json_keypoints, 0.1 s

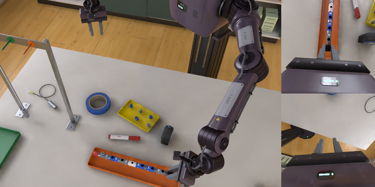R 487 -229 226, 0 4 -100, 85 -53 -2, 32. L 657 433 60, 28 -46 -84, -85 -52 0, 17. Base. Camera 1029 683 1086, -41 -47 -78, -75 67 0
{"right": {"points": [487.6, -233.6, 346.0, 465.6, -215.1, 226.7, 509.3, -242.7, 225.6]}, "left": {"points": [623.6, 488.8, 160.6, 641.5, 423.4, 59.8, 673.3, 442.8, 59.8]}, "base": [0.0, 0.0, 0.000]}

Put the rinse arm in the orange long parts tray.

{"right": {"points": [487.2, -233.6, 346.2, 465.2, -215.1, 226.8, 508.9, -242.6, 225.7]}, "left": {"points": [624.8, 491.3, 156.0, 651.0, 429.8, 55.9, 668.1, 440.4, 55.9]}, "base": [0.1, 0.0, 0.000]}
